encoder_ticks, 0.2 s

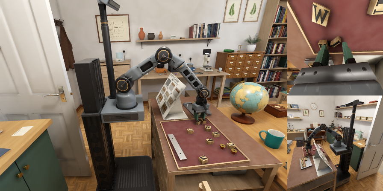R joints 12 49 90 0 41 68, 559 -104 65, 1 0 -100, -99 -17 -1, 40. Torso joints 578. Base. Camera 153 -907 574, 3 93 -38, 100 -5 -3
2183,2600,3075,2053,2510,2822,40,578,0,0,2048

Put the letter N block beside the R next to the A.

2265,2597,3082,2044,2511,2729,40,578,0,0,2048
